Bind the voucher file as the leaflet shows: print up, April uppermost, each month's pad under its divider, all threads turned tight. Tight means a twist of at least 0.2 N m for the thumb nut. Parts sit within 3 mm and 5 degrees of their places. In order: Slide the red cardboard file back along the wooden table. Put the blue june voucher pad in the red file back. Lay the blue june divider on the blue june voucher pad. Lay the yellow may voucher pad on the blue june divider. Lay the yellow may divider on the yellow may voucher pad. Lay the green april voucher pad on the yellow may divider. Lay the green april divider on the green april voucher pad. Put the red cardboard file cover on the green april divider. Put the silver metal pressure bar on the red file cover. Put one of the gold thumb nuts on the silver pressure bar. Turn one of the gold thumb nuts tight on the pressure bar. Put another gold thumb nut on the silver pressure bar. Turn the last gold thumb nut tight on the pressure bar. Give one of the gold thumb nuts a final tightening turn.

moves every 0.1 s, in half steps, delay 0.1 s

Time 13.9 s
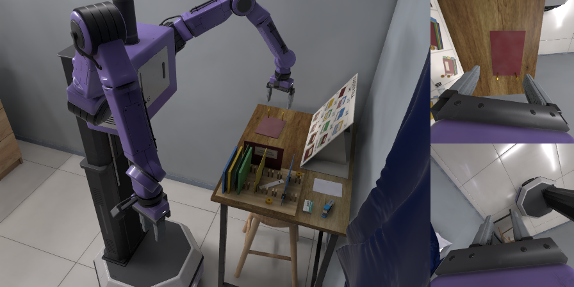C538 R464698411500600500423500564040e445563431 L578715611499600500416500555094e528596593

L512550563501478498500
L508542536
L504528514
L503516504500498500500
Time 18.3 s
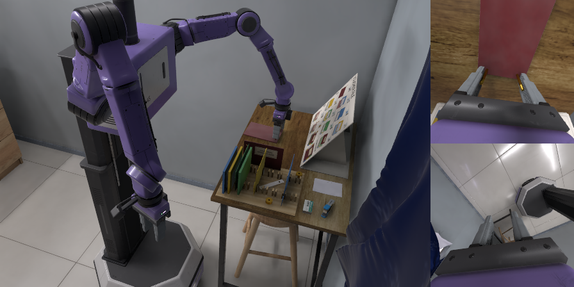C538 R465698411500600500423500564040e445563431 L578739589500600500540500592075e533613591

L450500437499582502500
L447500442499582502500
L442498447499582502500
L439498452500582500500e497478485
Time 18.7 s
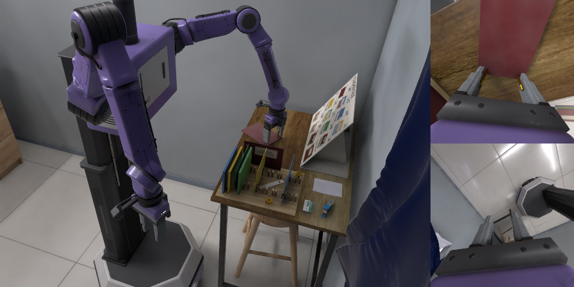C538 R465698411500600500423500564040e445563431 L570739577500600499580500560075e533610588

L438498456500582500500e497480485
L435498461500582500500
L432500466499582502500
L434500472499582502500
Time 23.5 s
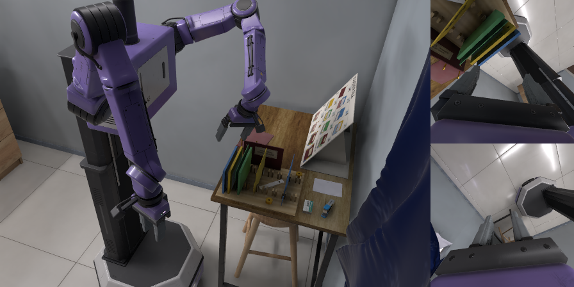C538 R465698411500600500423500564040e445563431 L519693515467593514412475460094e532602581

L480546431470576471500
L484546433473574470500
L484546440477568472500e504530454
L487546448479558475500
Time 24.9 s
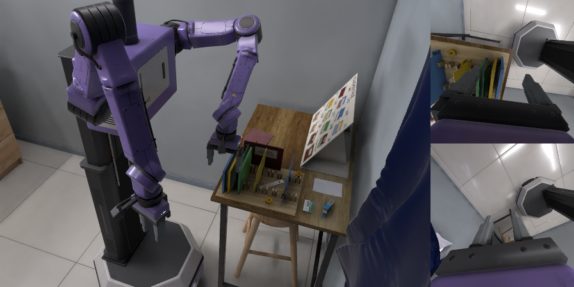C538 R464698411500600500423500564040e445563431 L514711496499600500406500534094e534613566

L500500504497500489460
L501502512493500478460
L500504521487500461460e493468492
L501502528483498450469e489466483
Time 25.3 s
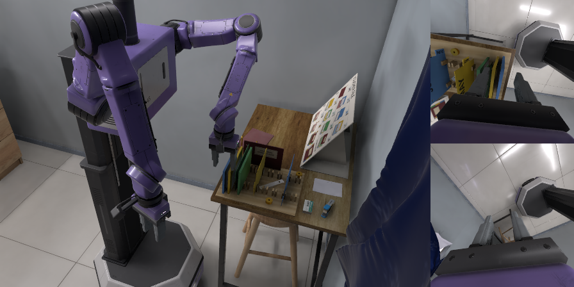C538 R465698411500600500423500564040e445563431 L514711497504600498406504534054e534612566

L499500531482500445500e487468473
L498498529481500447500e486478466
L498498521485500456500
L499498515487500468500
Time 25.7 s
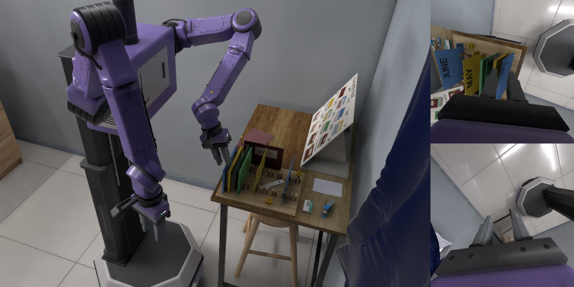C538 R464698411500600500423500564040e445563431 L515711501532594489411533532023e532607563

L500498509492498480500
hold
L499500502498500495500
hold
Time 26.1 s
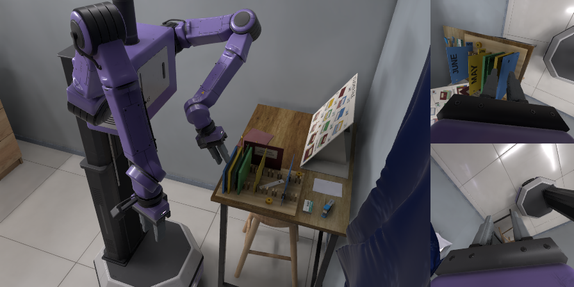C538 R464698411500600500423500564040e445563431 L514711503545588484417547530023e531606559

hold
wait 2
L500502500
L500506500
L500510500
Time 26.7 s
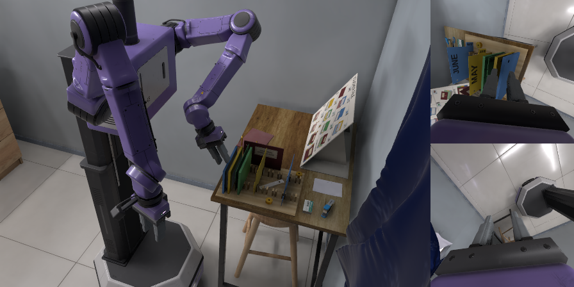C538 R464698411500600500423500564040e445563431 L514711503546588484418548530023e530606558

L498512499
L498512499499500502500
L498512499
L499512497
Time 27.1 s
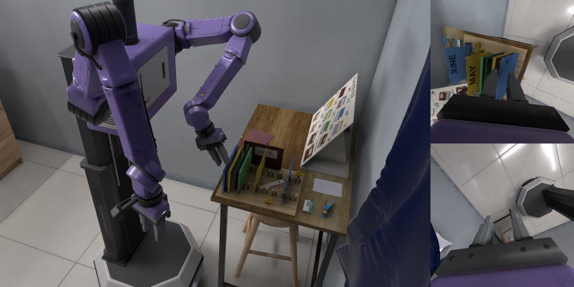C538 R464698411500600500423500564040e445563431 L514713503545588484417548530023e531607557

L499512497
L499512497500498500500
L500510500
L500510500
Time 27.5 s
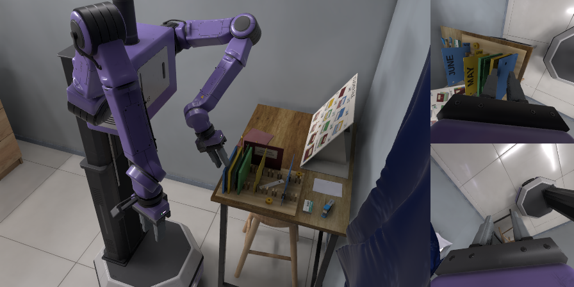C538 R465698411500600500423500564040e445563431 L514715503545588484417548529023e531609556

L499510502
L499510502
L500508500
L500500500
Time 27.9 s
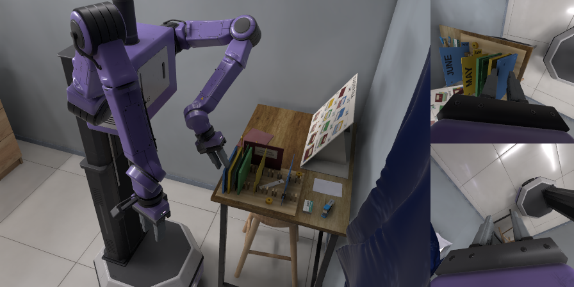C538 R464698411500600500423500564040e445563431 L514716503545588484417548529023e531610556

hold
hold
hold
hold
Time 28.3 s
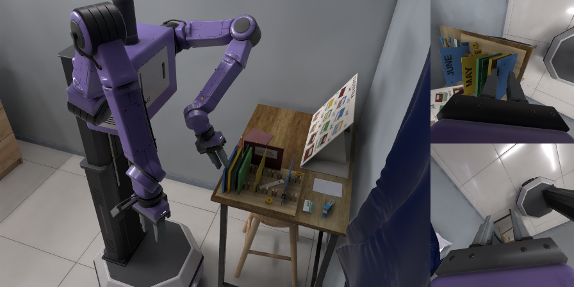C538 R465698411500600500423500564040e445563431 L514716503545588484417548529023e531610555

hold
L500502500
hold
L494504503
L488504505
L483504507
L480504508
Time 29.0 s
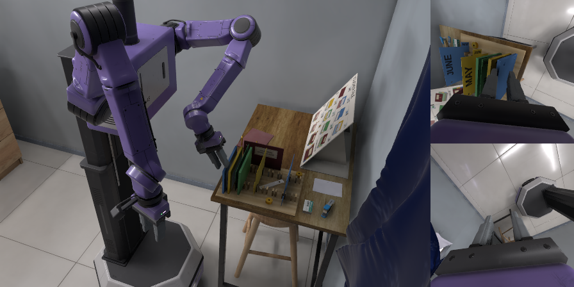C538 R464698411500600500423500564040e445563431 L513716503545588484417548529024e531610555

hold
L492502502500500500500
L497500501498500495500
L500498500496500486500
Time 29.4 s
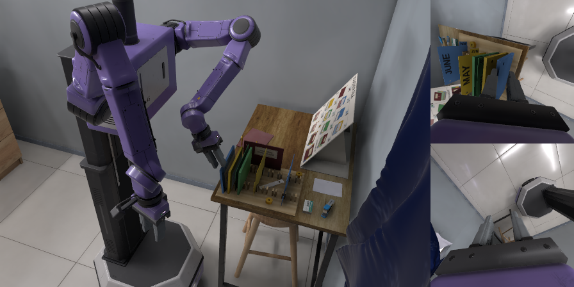C538 R464698411500600500423500564040e445563431 L511716504546588484417548529023e530610554

hold
hold
hold
hold
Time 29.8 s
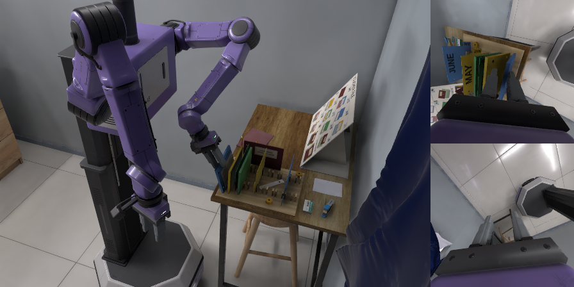C538 R464698411500600500423500564040e445563431 L511716504550585483420553528023e529610551

hold
L502500501502500505500e506502514
L503500499504500514500e510498528
L505500498508500523500
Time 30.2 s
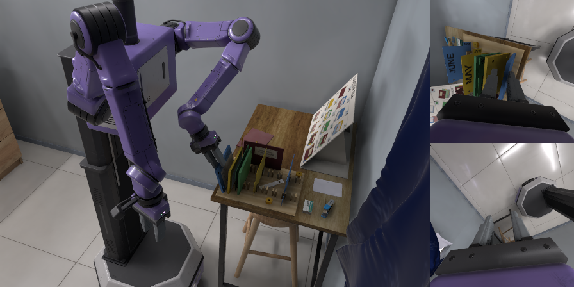C538 R465698411500600500423500564040e445563431 L511716504550585483420553528023e529610551

L507500499508500527500
L508500498509500530500
L506502497509500530500
L505500496510500532500e509500539
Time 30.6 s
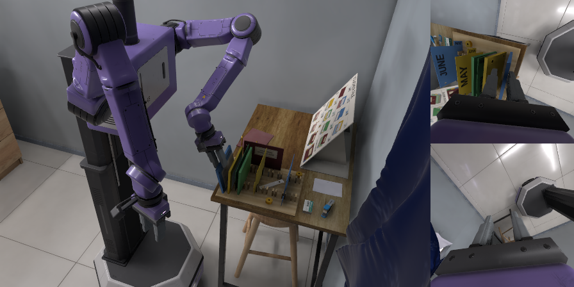C538 R465698411500600500423500564040e445563431 L512716504537592488413539530023e531609557

L505500496510500532500
L506498497510500532500
L506498497509502530500
L506500497507500524500
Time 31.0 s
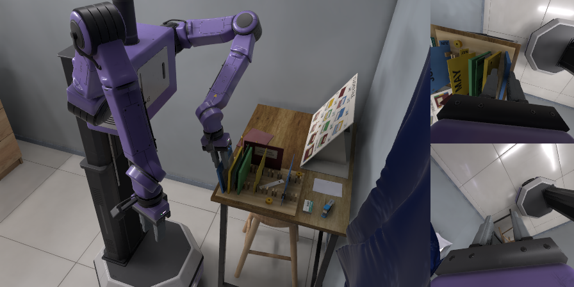C538 R464698411500600500423500564040e445563431 L513716503520598493408521532023e532609563

L504506497505500516500
L502510501
L502512501
L502510501
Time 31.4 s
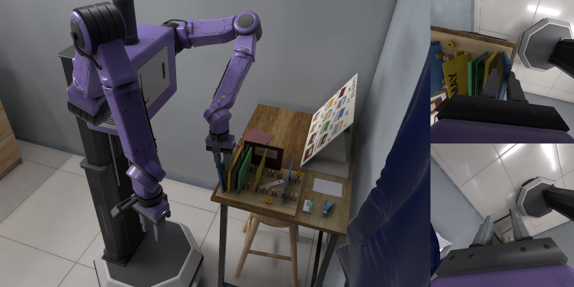C538 R465698411500600500423500564040e445563431 L513717503511599496406512533023e533610565

hold
hold
hold
hold
L500500500500500500477
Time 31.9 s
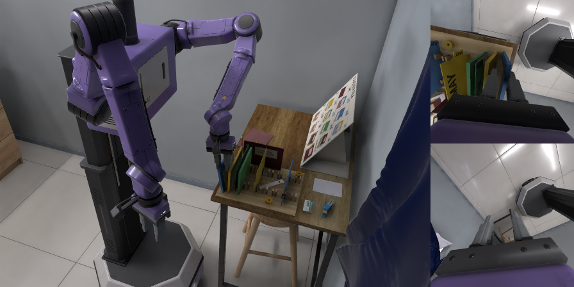C538 R465698411500600500423500564040e445563431 L514718503511599496406512533023e533611565

hold
hold
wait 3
L500480500
L499456502e496474516
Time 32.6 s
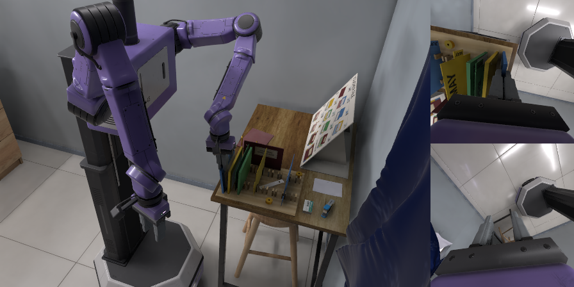C538 R464698411500600500423500564040e445563431 L514718503511599496406511533007e533611565

L496424507503494506500e493456530
L492404516509484514500e491448543
L488404527515468528500
L480416542522452543500
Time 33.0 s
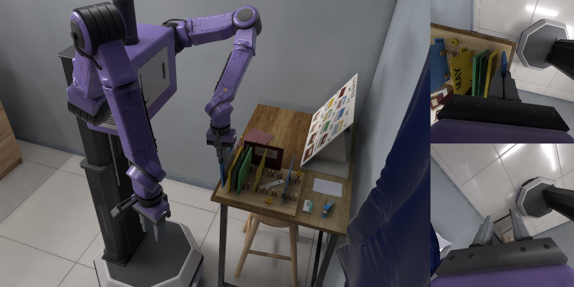C538 R465698411500600500423500564040e445563431 L513709504508600498405509530007e532605569

L476428549526442553500
L474434549528438558500
L474436549530438559500
L472438549533438561500
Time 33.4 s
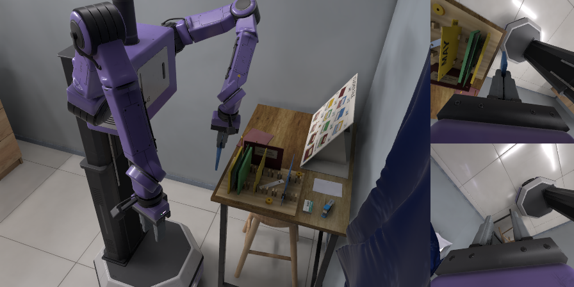C538 R465698411500600500423500564040e445563431 L510696511482598509402482501007e531601578

L474438545535440562500
L475440543537442563500
L477442540537442563500
L478442538539444564500
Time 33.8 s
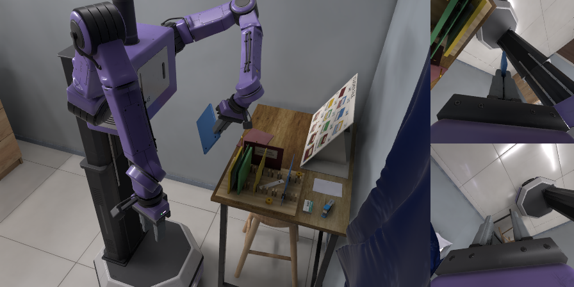C538 R464698411500600500423500564040e445563431 L506687519448584514418455464007e531601585

L480444534538444565500
L482446534540446566500
L487450529539448568500
L492454528539450568500
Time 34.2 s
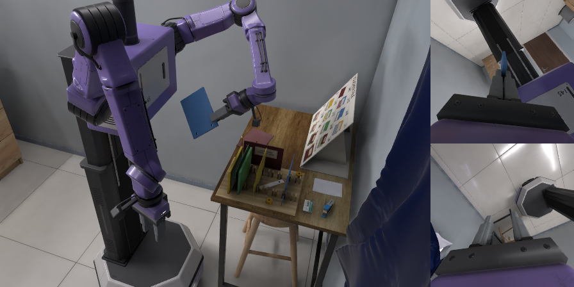C538 R465698411500600500423500564040e445563431 L503678524419558508453443432007e531603591

L498458526538452570500
L500460525539452571500
L503464524539454572500
L508468523537454572500
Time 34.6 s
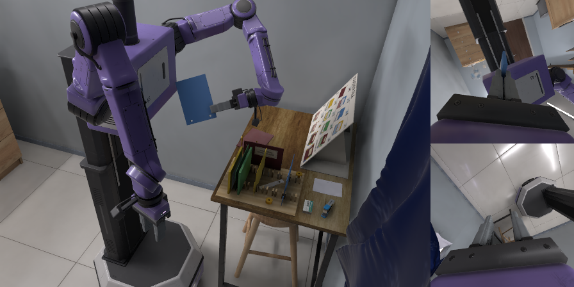C538 R465698411500600500423500564040e445563431 L501670529403524491496450413007e531608597

L515478524536454573500
L520484522534456572500
L525490522533456574500
L527494521530456575500
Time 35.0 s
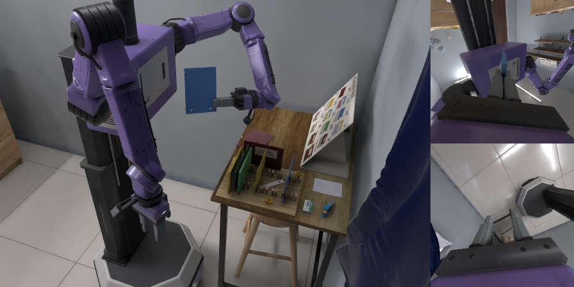C538 R465698411500600500423500564040e445563431 L503666532406489467534475409007e529615606

L531500523530456575500
L536510526528456576500
L540520530526456575500
L544532532523454576500
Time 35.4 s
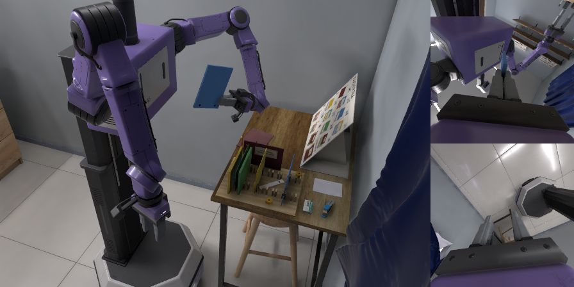C538 R465698411500600500423500564040e445563431 L508666535424465445557506418007e525622616

L548538534523454576500
L548546537521452575500
L548556541521452572500
L550568547519450571500
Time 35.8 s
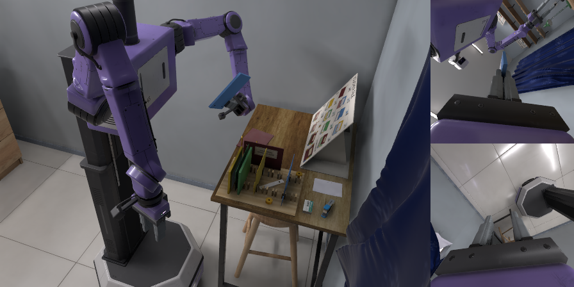C538 R465698411500600500423500564040e445563431 L515670540460449424565543438007e518629625

L551578554517448570500
L551588558517444570500
L548596564515442569500
L548604568515440569500
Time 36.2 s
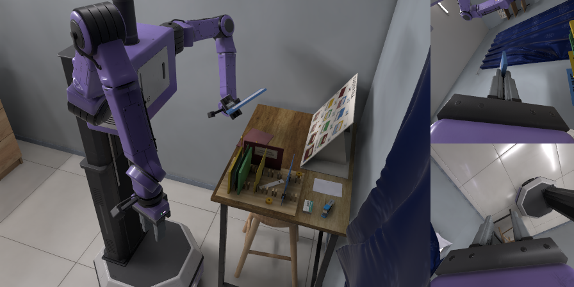C538 R465698411500600500423500564040e445563431 L524683549510452413554576464007e510634632

L544616575515438565500
L540624582515436562500
L536628587515434558500
L529628586513436552500
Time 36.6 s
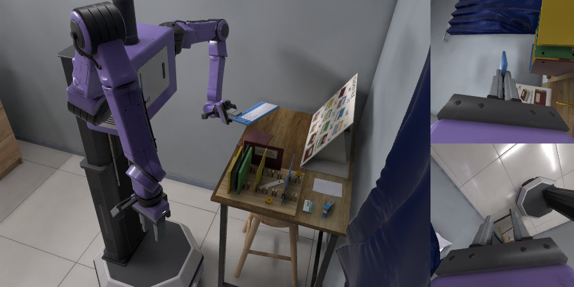C538 R464698411500600500423500564040e445563431 L532701561554471421529595486007e506638635

L523618576512446545500
L516604560511456535500
L511582540508472523500
L506562519505484512500
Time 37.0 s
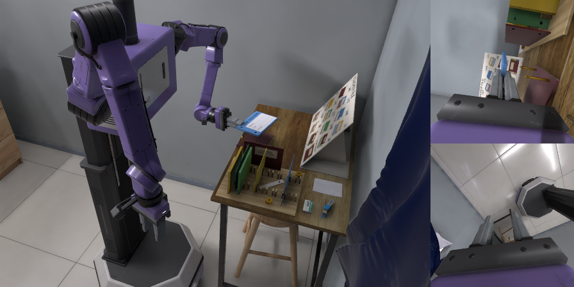C538 R465697411500600500423500564040e445563431 L536718572579492439508600497007e505645633

L503538506
hold
hold
hold
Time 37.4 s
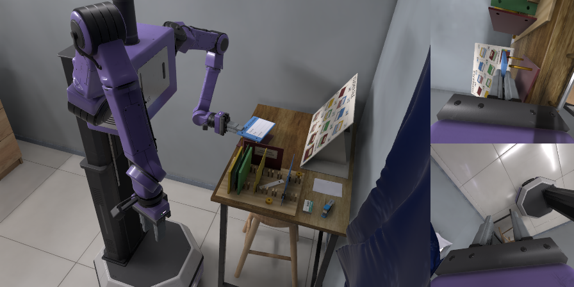C538 R465698411500600500423500564040e445563431 L537728576585500447500600500007e506650631

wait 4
L500500500
L500504500500500500500
L500508500
L500512500
L500512500
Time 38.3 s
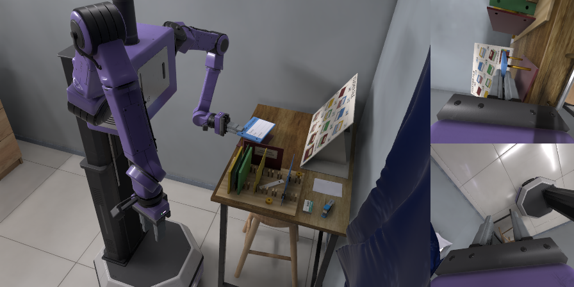C538 R465698411500600500423500564040e445563431 L537729576585500447500600500007e506650630

L500514500
L500514500
L498514499
L498514499
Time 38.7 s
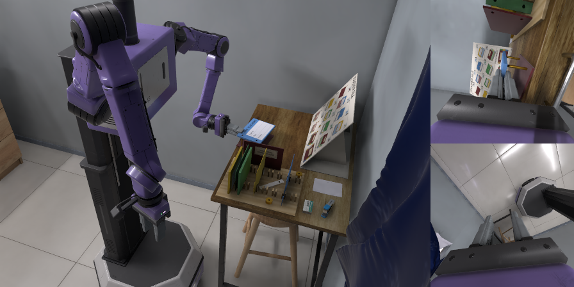C538 R465698411500600500423500564040e445563431 L537731576585500447500600500007e506652629

L500514500
L500514500
L500516500
L500516500
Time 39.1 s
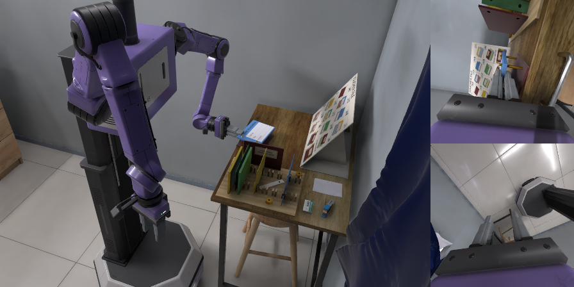C538 R465698411500600500423500564040e445563431 L537734576585500447500600500007e507654628

L500512500
hold
hold
hold
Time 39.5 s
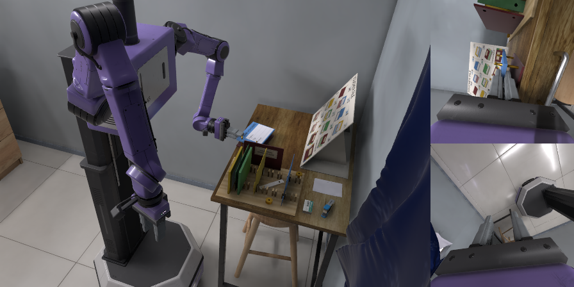C538 R465698411500600500423500564040e445563431 L537736576585500447500600500007e507656627

hold
L500500500500500500529
hold
hold
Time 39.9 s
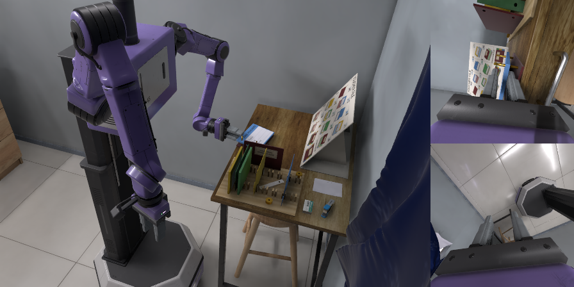C538 R465698411500600500423500564040e445563431 L537736576585501447500600500035e507656627

hold
L500500500503500504500
L503500499507500513500e512476504
L505500498515500526500
L508500498526500541500
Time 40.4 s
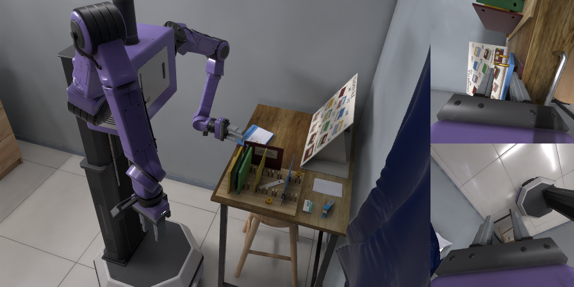C538 R465698411500600500423500564040e445563431 L537736576585502447499600501036e507655627

L508502498533500554500
L506504497539500564500
L502508496540500566500
L498508495540502566500
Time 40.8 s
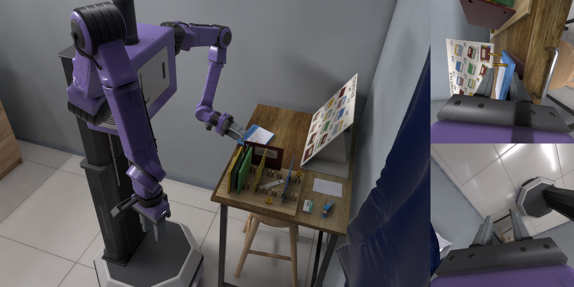C538 R465698411500600500423500564040e445563431 L539736576582528450476596515036e509641632

L494510490537502567500
L492508489534502563500
L493508492532502560500e591402417
L496508500528500549500e628400357
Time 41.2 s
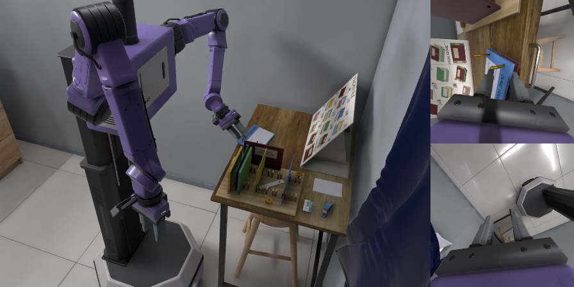C538 R464698411500600500423500564040e445563431 L539738576565566461444575535036e506626636

L499506506524500535500e633406317
L498504508517498520500e596438345
L495500509e552468403
L485500510
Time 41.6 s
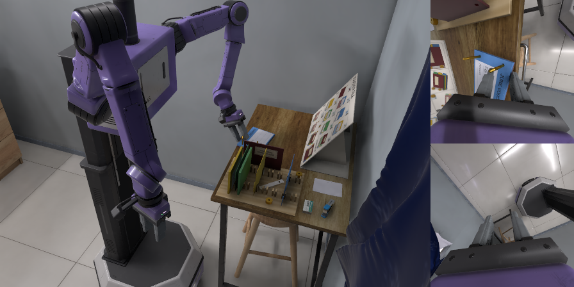C538 R465698410500600500423500564040e445563431 L537739575543586472427551545036e525612613

L477498517
L472480519
L473458517
L480444512
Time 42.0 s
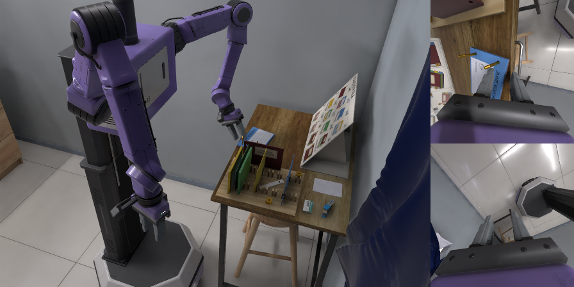C538 R464697411500600500423500564040e445563431 L535739577542587474426550545036e527610609

L487446507
L494462503
hold
hold
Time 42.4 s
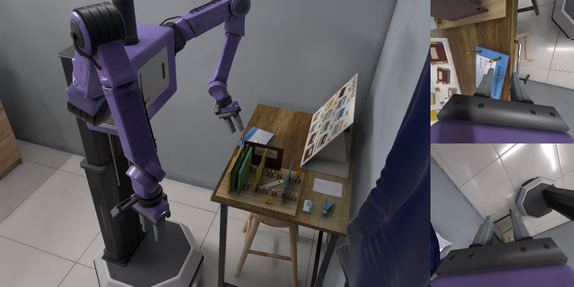C538 R464698410500600500423500564040e445563431 L531730579542587474426550546036e524602609

hold
hold
hold
hold
L506494489493508501488
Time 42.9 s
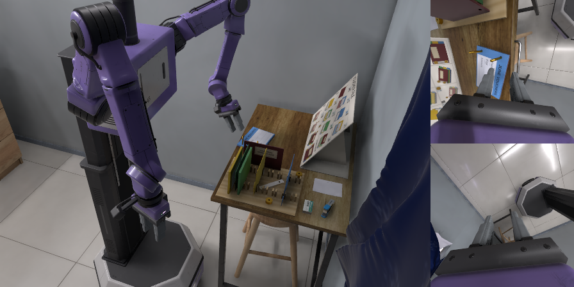C538 R465698411500600500423500564040e445563431 L531730579542587474426550545036e524601609

L511486479485516499500e480492530
L520476463474528498500
L524468451464538495500
L526458442456548493500e460502558
